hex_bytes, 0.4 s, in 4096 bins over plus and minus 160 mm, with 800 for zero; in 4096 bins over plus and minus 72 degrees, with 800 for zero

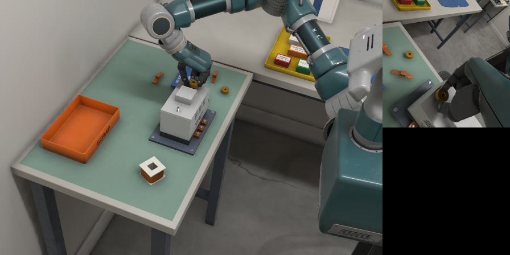R 66 855 1023, -1 100 -1, 100 1 2, 10, tips 16 28 124, 15 62 125, 7 45 63, -10 43 56, -22 42 51. Base. Camera 977, 5 71 70, 100 -7 0

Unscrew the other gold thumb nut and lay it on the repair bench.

7EC8077EE809805AE2DEB8017068437E58C2840800800800800800800800800800800800800
